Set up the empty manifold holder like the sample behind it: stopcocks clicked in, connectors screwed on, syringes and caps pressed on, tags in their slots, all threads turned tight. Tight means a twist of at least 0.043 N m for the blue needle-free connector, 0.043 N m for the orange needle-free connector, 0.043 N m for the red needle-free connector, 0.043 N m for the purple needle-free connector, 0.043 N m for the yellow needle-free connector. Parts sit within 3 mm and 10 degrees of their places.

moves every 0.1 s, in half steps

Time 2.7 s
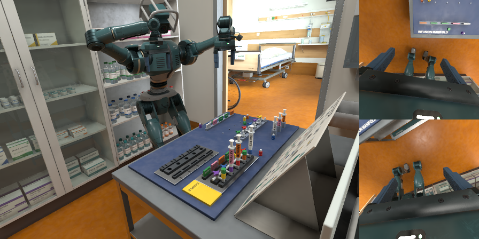C522 R472542535500600500417500444110e397499531 L561546550500600500418500443110e579508620

hold
B501499499
B505496497
B510491494
B515486490
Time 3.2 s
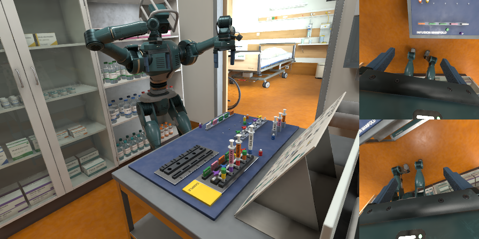C522 R471542533500600500417500444110e396499529 L561545548500600500417500444110e579508617

B519482486
B523478483
B528474481
B531471479
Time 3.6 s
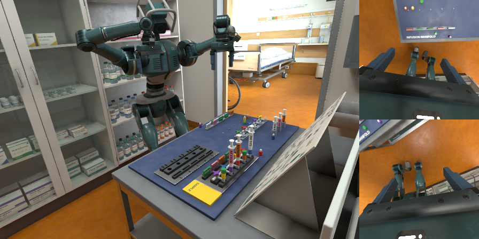C522 R463542519500600500414500449110e389499519 L554545529500600500415500448110e575508598

B534468477
B536465475
B539463473
B541462472
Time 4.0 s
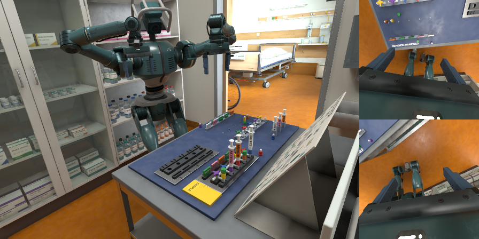C522 R451542498500600500411500455110e376499504 L541546502500600500411500454110e568508569

B541461471
B541460471
B542460471
B541461471
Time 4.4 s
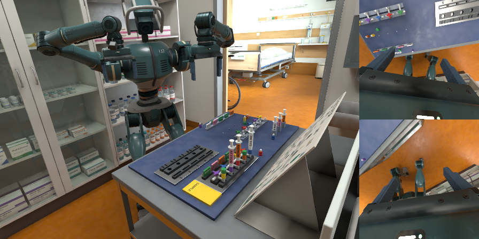C522 R434542476500600500407500463110e361499488 L525545471500600500407500462110e558508536

B540462472
B538464474
B535466476
B532469477
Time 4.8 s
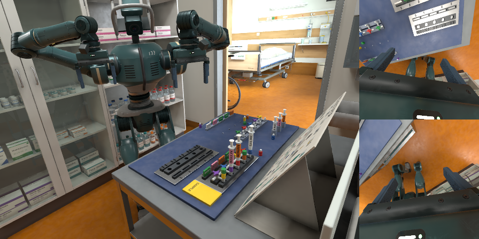C522 R417542456500600500404500471110e345499474 L507546444500600500405500470110e545508507

B529472479
B526476482
B522480485
B518484488
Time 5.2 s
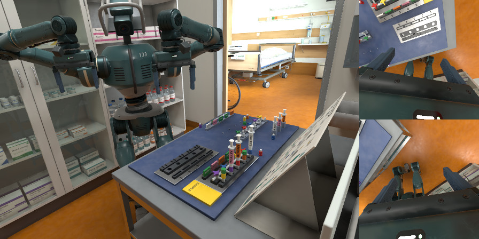C522 R406542445500600500403500475110e333499466 L495546428500600500403500475110e535508487

B513488491
B508492494
hold
hold
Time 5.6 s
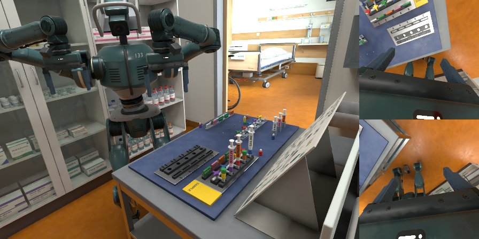C522 R400542439500600500403500478110e329499463 L489546421500600500403500477110e531508481

hold
hold
hold
L504502503500500500460
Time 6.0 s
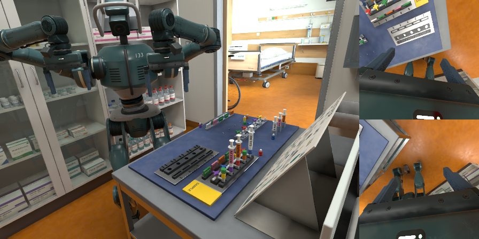C522 R400542440500600500403500478110e329499463 L489546421500600500403500477110e532508481

L511506508500498500460
L528514519500496500460
L547524529500494500460
L569534545500490500460
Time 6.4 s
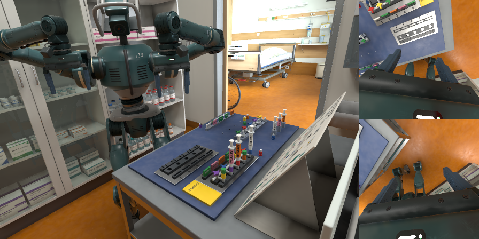C522 R400542440500600500403500478110e329499463 L495548425500600500403500474079e537509485

L584542555500488500460
L591548561500484500467
L593550561500482500500
L594550563502480499500
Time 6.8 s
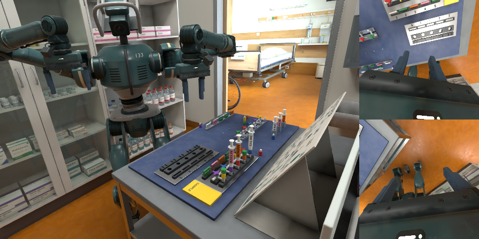C522 R400542440500600500403500478110e329499463 L513558438500600499407500464043e553516500

L594550563502478499500e551524588
L593552561500478500500
L593552560500478500500
L592554562502478499500
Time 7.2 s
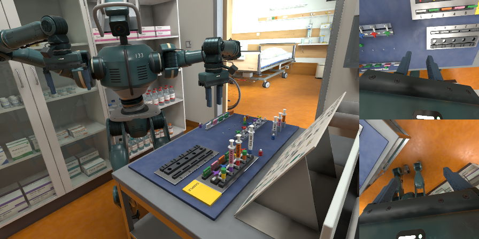C522 R400542440500600500403500478110e329499463 L533569451500600499414500449037e563523520

L592556562502476499500
L591558561500478500500
L590558559500480500500
L586560556500482500500
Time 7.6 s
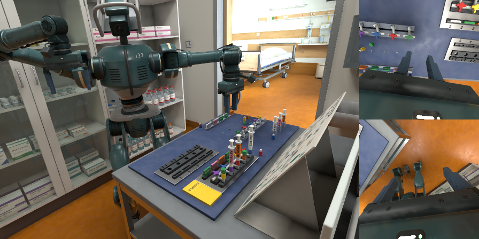C522 R400542440500600500403500478110e329499463 L550580463500600500422500437037e566529538

L582562552500484500500
L568558543500488500500
L554554537500490500500
L534546523
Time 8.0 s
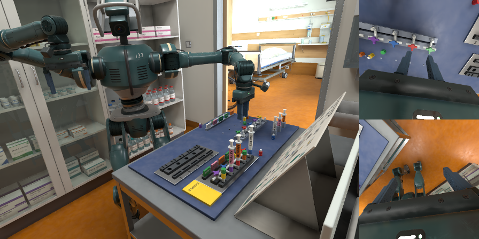C522 R400542440500600500403500478110e329499463 L567594475500600500430500429037e566532549

L520538512499496498500
L509524504
L501512502
hold
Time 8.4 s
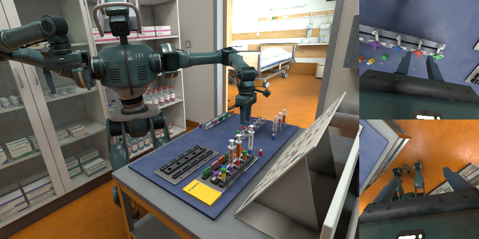C522 R400542440500600500403500478110e329499463 L570600477500600499431500428037e566532550

hold
L500500500
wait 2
L501512502
L502524504
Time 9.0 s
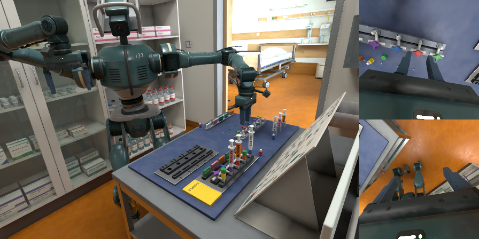C522 R400542440500600500403500478110e329499463 L570601477500600500431500428037e566532550

L499534503
L498534501
L500526500
L502518499
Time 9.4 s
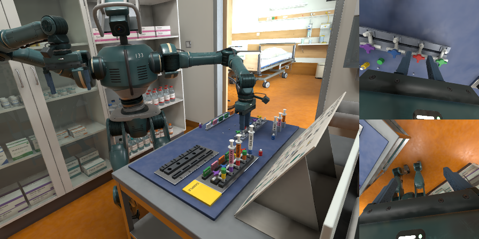C522 R400542440500600500403500478110e329499463 L570607477500600500431500428037e566533550

hold
L500504500
hold
L500500500503498501463
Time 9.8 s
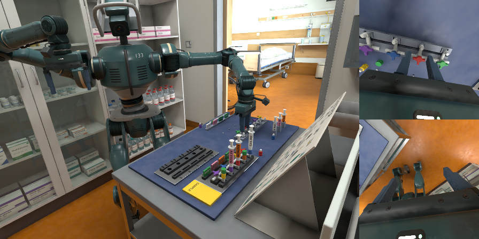C522 R400542440500600500403500478110e329499463 L570609477500600500431500428037e566533549

hold
L500500500500500500500
hold
hold
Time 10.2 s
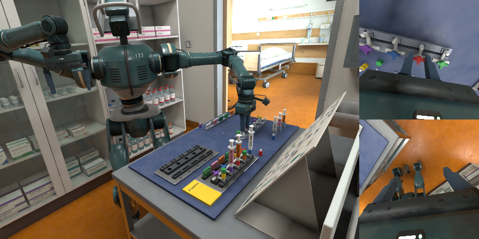C522 R400542440500600500403500478110e329499463 L570609477500600500431500427027e566533549

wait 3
L500494500
L500484500
L497468499500496500500
L493456495500490500500
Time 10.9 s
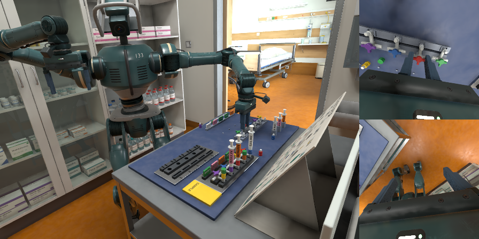C522 R400542440500600500403500478110e329499463 L570605477500600500432500427027e566533550

L473454478500476500500
L449456459500460500500
Re500498500 L428466441500438500500e502488440
L413474430500420500500e499484421
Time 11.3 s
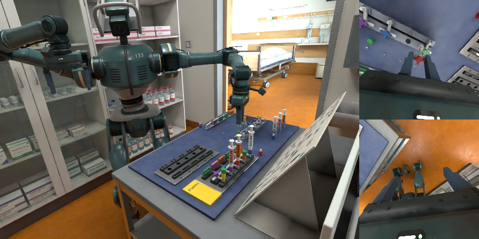C522 R400542440500600500403500478110e329499463 L560596469500600500456500410027e566532543

L410482428500410500500
L411490429500404500500
L416494431498402501500
L420496434498402501500
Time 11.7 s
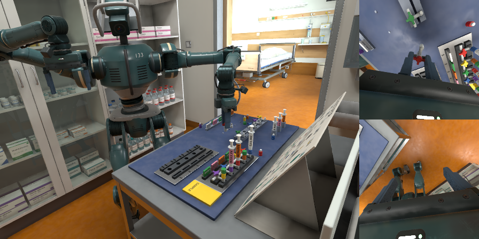C522 R400542440500600500403500478110e329499463 L542593454500600500522500402027e564530524

L422498437498400501500e474494416
L423498439500402500500e470494417
L423498439498402501500e465496421
L422502437498402501500e459494422
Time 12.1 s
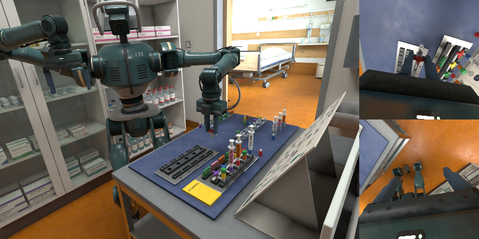C522 R400542440500600500403500478110e329498463 L525593440500600500581500442027e558529506

L423502436500402500500e451496420
L423500435500402500500e445500421
L417500433500404500500
L414504432497406499500
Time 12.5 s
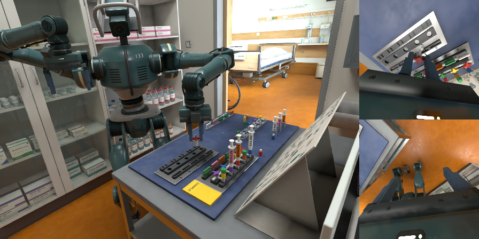C522 R400542440500600500403500478110e330499463 L508594426500600501600500508027e546529489

L416506436497416499500
L423506439498428501500
L434508447500442500500
L444510453500454500500
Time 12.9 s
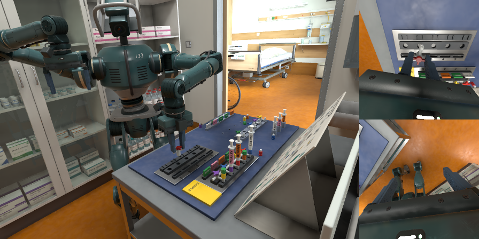C522 R400542440500600500403500478110e330499463 L492595413500600501581500558027e531530476

L456514464500468500500
L472516476498480501500
L487514489498490501500
L495510496
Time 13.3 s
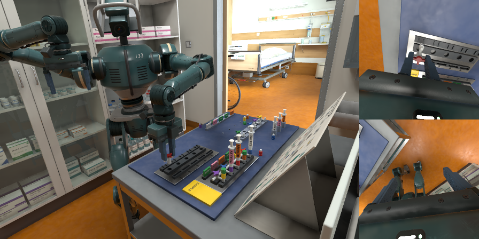C522 R400542440500600500403500478110e330499463 L485598408500600500570500571027e523532471

L499506498
hold
hold
hold
L499508503
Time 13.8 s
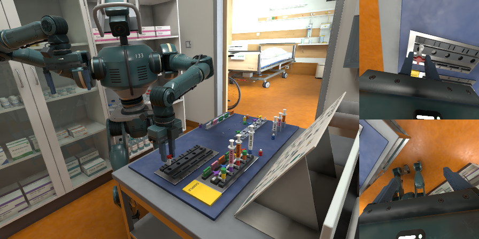C522 R400542440500600500403500478110e330499463 L485599407499600500570500572027e523533471

L498516505
L500520504
L499518503
L500516500
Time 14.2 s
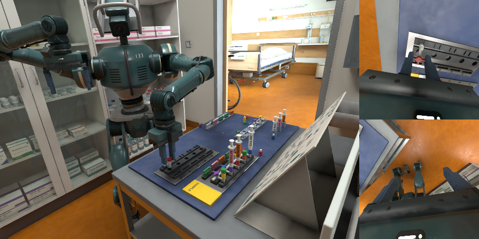C522 R400542440500600500403500478110e330499463 L485602408499600500570500571027e523534472

L500516500
L500520500
L500524500
L499524498
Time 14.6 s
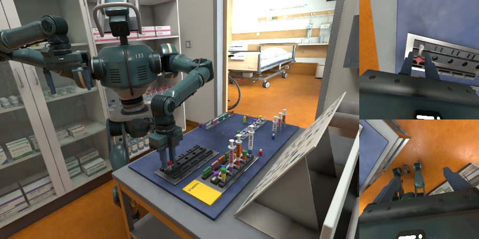C522 R400542440500600500403500478110e329499463 L485607408499600500570500572027e522536471

L500524500
L500534500
L500540500
L501542502
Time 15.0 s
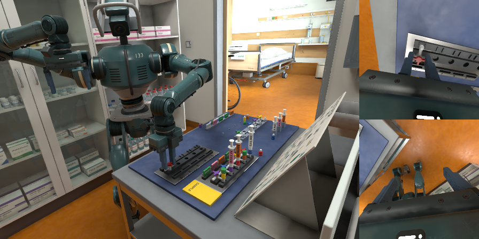C522 R400542441500600499403500478110e329499463 L485607408500600499570501572027e522537471

L501540502
L500528500
L500518500
L500508500
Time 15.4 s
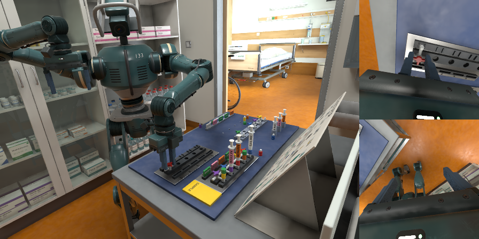C522 R400542440500600500403500478110e329499463 L485607408500600499570501572027e522537471

L500500500
L500498500
hold
hold
L500498500502500499510
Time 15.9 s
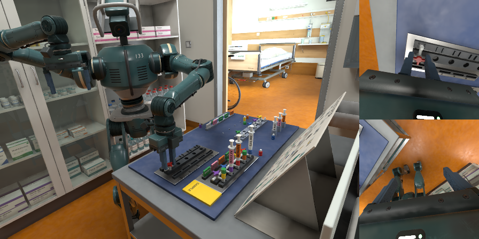C522 R400542440500600500403500478110e329499463 L485607408500600500570501572027e522537471

L500498500502500499508
hold
hold
L498496501
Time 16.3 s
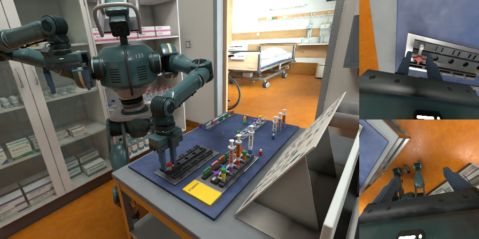C522 R400542440500600500403500478110e330499463 L485607408500600500570500572035e522537471

L498492501
L505482504
L515472510
L533468528
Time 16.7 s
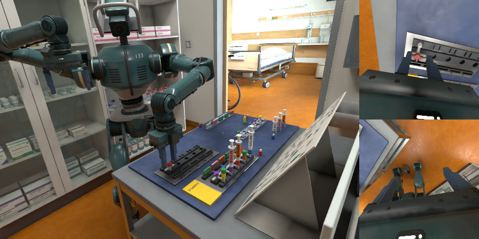C522 R400542440500600500403500478110e330499463 L486603409500600500570500572035e524535472

L557474549
L580484566
L593490578
L597492585500500500503
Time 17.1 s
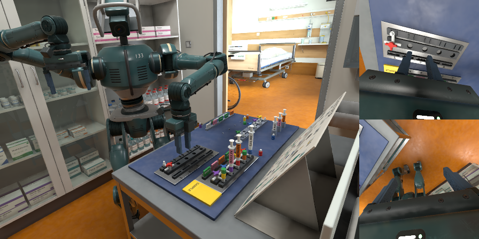C522 R400542440500600500403500478110e329499463 L499599420500600500570500572035e541531484

L597494585e583486594
L598496584
L599498586
L600498587
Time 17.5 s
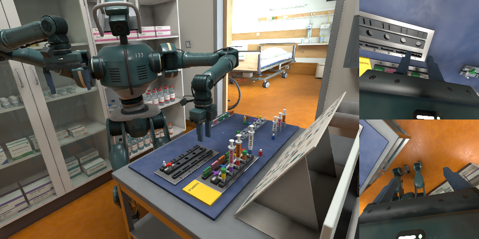C522 R400542440500600500403500478110e329499463 L522598440500600499570501572038e558530505

L598498584
L598498584502498499500
L598500584
L598500584
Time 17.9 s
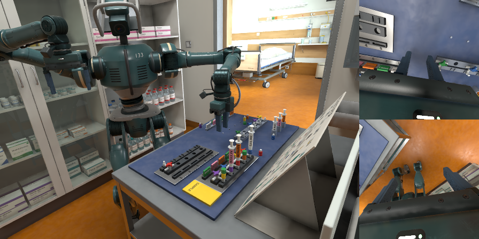C522 R400542440500600500403500478110e329499463 L543597459500600500569500572038e565531529

L598500584
L598500584
L599502586
L598504584
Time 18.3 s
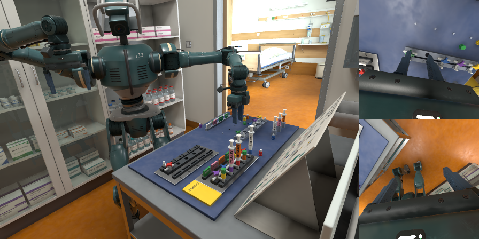C522 R400542440500600500403500478110e329499463 L564597477500600500569500572038e566532551

L598504584
L596504583
L595506581e482508555
L588508576e484510542
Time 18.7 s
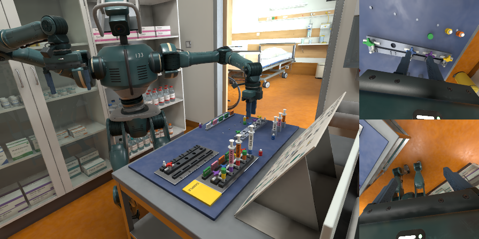C522 R400542440500600500403500478110e329499463 L582598493500600500569500572038e562532566

L578510567e487508532
L561512551e493502517
L542514537e497500508
L525514521e499502503
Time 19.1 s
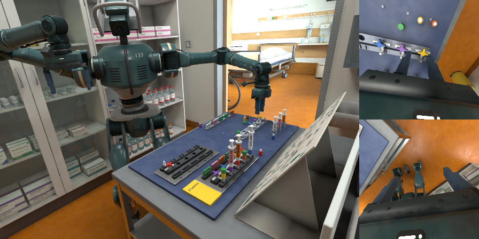C522 R400542440500600500403500478110e329499463 L597600507500600500569500572038e561533570

L512512510
L504508503
hold
L499502498
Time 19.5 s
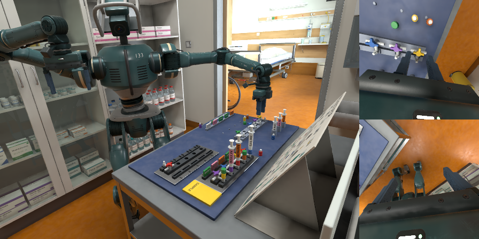C522 R400542440500600500403500478110e329499463 L599602508501600500569499572038e561534571

hold
hold
hold
L498508501
L498516501
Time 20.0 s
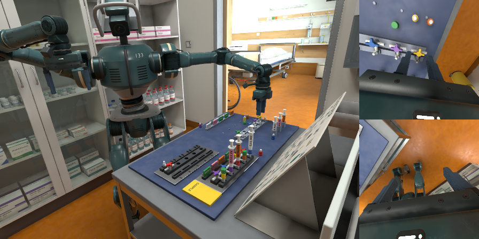C522 R400542440500600500403500478110e329499463 L599603508501600500569499572038e561534571

L498522501
L500524500
L500518500
L500512500
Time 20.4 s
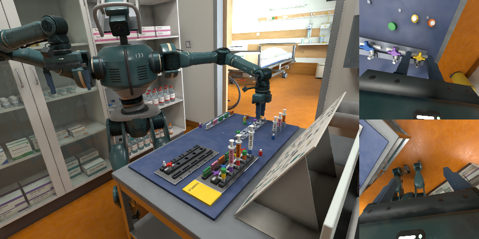C522 R400542440500600500403500478110e329499463 L599607508501600501569499572038e561533570

L500506500
L500504500
hold
L500500500501498502462
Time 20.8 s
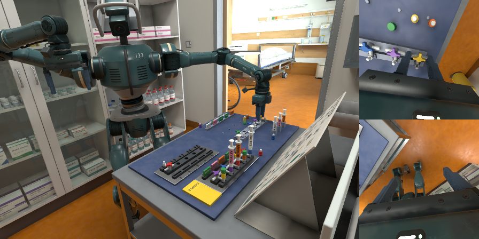C522 R400542440500600500403500478110e329499463 L599608508501600501569499572038e561533569

hold
L500500500500500500500
L500500500
hold
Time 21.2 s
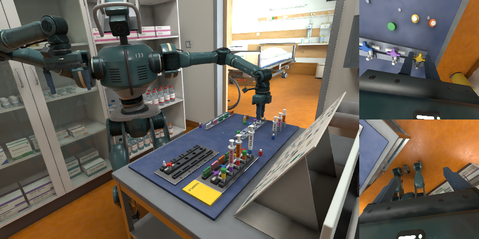C522 R400542440500600500403500478110e329499463 L599608508500600501569499572027e561533569

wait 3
L500494500
L500486500
L497468499500502500500
L493456495500508500500
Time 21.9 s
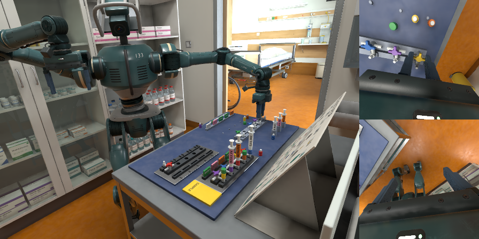C522 R400542440500600500403500478110e329499463 L599605508500600501569499572027e561533570

L472450476500520500500
L447454456500534500500
L424464434500550500500
L412476422501562502500
